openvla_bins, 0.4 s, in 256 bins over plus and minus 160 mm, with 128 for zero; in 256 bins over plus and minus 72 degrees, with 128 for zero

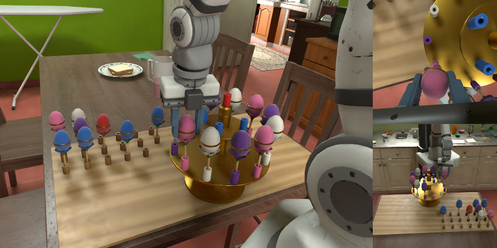R 0 12 608, -6 82 57, 97 -9 23, 40. Base. Camera 535, 7 -87 -49

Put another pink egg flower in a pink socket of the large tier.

127 131 129 128 128 127 120 128 128 128
